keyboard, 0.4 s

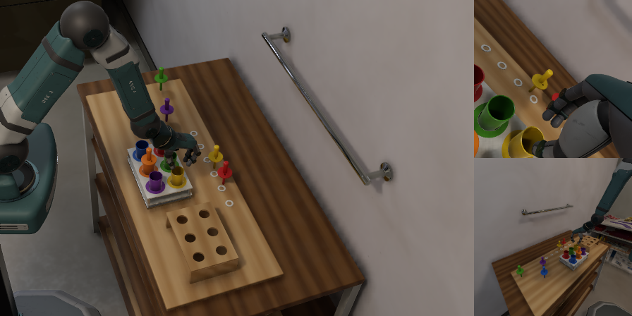R -17 1363 1265, 0 100 0, 87 0 49, 29, tips 15 24 125, 24 68 125, 7 69 126. Base. Camera 2302, 8 72 69, 99 -10 0

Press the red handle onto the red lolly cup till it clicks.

> d67 r9 w21 e2
